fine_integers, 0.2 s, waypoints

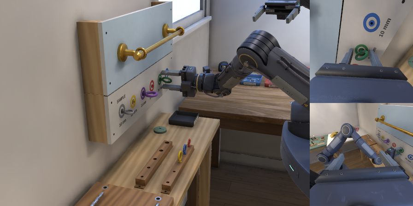R 223 -210 458, 53 77 -35, 82 -58 -2, 110. L 602 -218 231, 96 -27 -1, -7 -22 -97, 50. Camera 519 1079 638, 9 -93 -36, -100 -9 -3
22290,-21025,45822,-19699,-10023,-13564,11000,60151,-21811,23055,-12637,13197,-15629,5010

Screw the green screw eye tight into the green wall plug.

22267,-21017,45824,-19702,-10036,-13568,11000,60110,-21835,22912,-16688,10562,-18957,5010
